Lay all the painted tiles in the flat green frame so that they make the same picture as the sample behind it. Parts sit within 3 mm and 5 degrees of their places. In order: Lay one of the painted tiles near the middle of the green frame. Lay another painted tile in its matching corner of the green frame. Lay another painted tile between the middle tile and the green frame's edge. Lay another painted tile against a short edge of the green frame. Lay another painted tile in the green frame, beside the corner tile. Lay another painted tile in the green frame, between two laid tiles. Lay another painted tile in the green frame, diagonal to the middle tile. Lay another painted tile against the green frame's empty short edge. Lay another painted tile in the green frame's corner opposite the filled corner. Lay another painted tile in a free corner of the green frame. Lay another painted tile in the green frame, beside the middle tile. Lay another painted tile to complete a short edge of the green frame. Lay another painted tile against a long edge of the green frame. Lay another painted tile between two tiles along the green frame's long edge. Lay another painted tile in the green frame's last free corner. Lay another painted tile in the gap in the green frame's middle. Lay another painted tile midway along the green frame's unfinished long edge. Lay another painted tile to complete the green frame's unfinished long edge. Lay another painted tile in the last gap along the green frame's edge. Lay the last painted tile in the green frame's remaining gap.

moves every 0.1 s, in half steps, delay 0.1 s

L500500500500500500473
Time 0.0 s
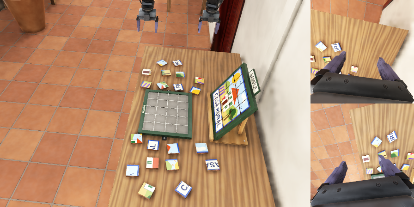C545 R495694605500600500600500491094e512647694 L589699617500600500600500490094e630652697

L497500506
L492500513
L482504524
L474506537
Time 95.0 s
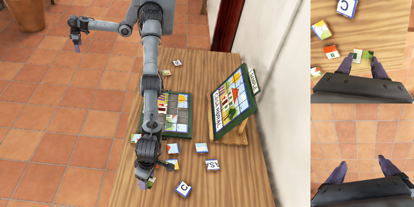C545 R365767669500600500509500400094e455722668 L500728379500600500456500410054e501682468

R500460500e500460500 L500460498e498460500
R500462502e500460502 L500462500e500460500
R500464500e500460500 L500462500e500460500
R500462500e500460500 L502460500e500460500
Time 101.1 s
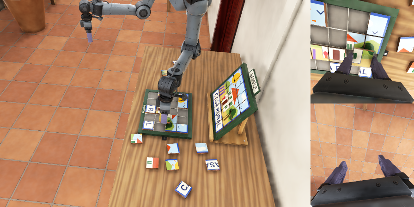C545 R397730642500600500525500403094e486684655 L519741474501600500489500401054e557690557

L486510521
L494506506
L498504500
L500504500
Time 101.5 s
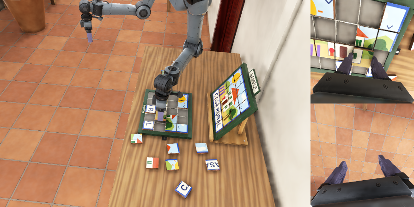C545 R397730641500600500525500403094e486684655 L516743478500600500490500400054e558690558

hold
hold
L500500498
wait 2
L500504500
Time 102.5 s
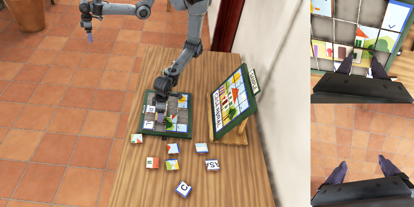C545 R397730641500600500525500403094e486684655 L516745478500600500491500400054e559690557

L500506502500500500513
hold
hold
hold
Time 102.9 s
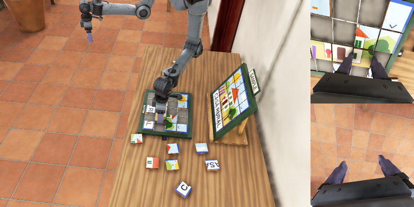C545 R397730641500600500525500403094e486684655 L516746478500600500491500400066e559690558

L500498500
L500486500
L498474502
L491476509
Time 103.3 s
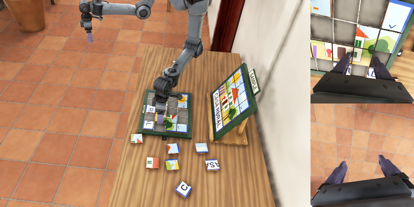C545 R397730641500600500525500403094e486684655 L516744478500600500491500400067e559690558

L480486523500498500500
L465490546500496500500
L455494567500494500500
L459496589500494500500
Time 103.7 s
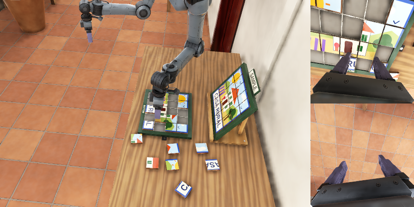C545 R397730641500600500525500403094e486684655 L511741484500600500492500400067e561689559

L470498604500494500500
L482500613502492500500
L488500613502492500500
L488500615500492502500
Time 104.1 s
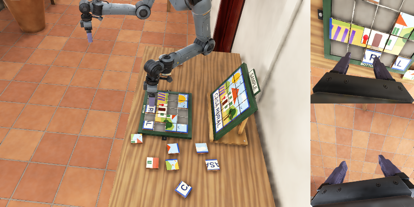C545 R397730642500600500525500403094e486684655 L504740506501600500498500400067e576686561

L486500615500494502500
L484500615502494500500
L484500615502492500500
L493500616502492502500
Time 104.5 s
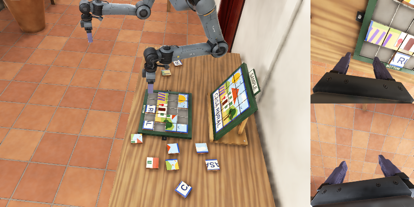C545 R397730641500600500525500403094e486684655 L501740535501600499504499400067e590682543

L508500615502494502500
L532500609502492500500
L553500598502492500500
L570500589502494500500
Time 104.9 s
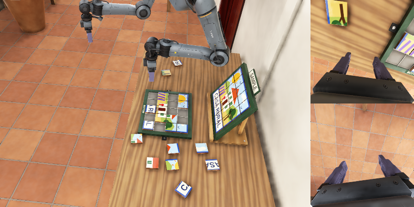C545 R397730642500600500525500403094e486684655 L505740559500600499510499401067e588680522

L578502580502494500500
L571502565502494500500
L558502550502494500500
L538504533
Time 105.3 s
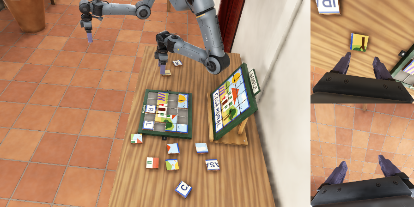C545 R397730641500600500525500403094e486684655 L521741575500600499515499401067e578679505

L519504515
L508504507502500498500
hold
hold
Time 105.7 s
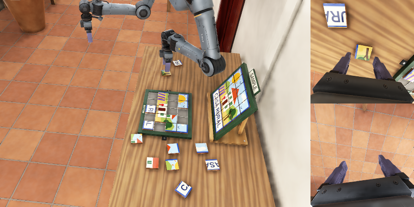C545 R397730641500600500525500403094e486684655 L526741579500600500516500401067e577679505

hold
hold
hold
L500518498
L502536496
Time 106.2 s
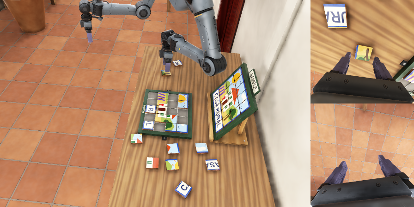C545 R397730641500600500525500403094e486684655 L525742579500600500516500401067e577679505

L502538496
L500532496500502500500
L498522498
L500510500500500500460
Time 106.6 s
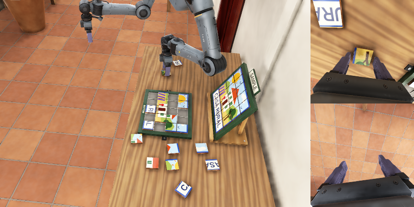C545 R397730641500600500525500403094e486684655 L526750578501600500515500401067e577679506

L500504500500500500460
L500502500500500500460
L500500500500500500460
L500500500500500500490
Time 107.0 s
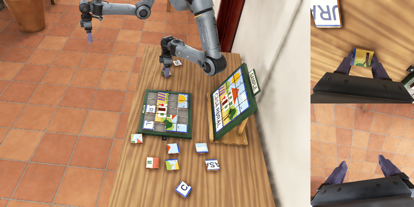C545 R397730641500600500525500403094e486684655 L526751578501600500515500401055e577679506

L500500500500500500490
L500496500500500500490
L500486500
L498474498500498500500
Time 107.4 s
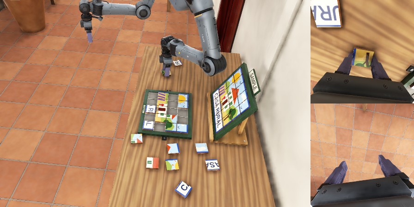C545 R397730641500600500525500403094e486684655 L526749578501600500515500401054e577679505

L489468491500490500500
L477466482500480500500
L456472467500464500500
L436480449500448500500
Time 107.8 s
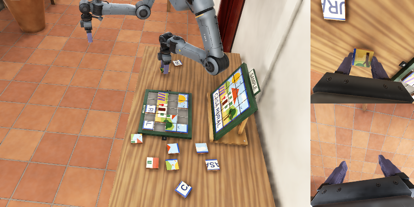C545 R397730641500600500525500403094e486684655 L520742573501600500531500405054e583678509

L425486434500434502500
L421492424498426502500
L429496409498424500500
L445500398498424500500
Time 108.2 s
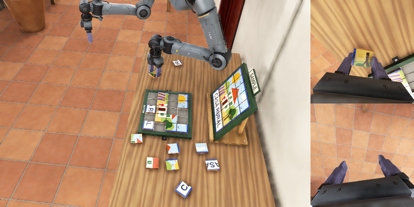C545 R397730641500600500525500403094e486684655 L504740557501600501576500435054e588681526

L472500392498424500500
L490500385498424500500
L504500384498424500500
L510500386498424500500
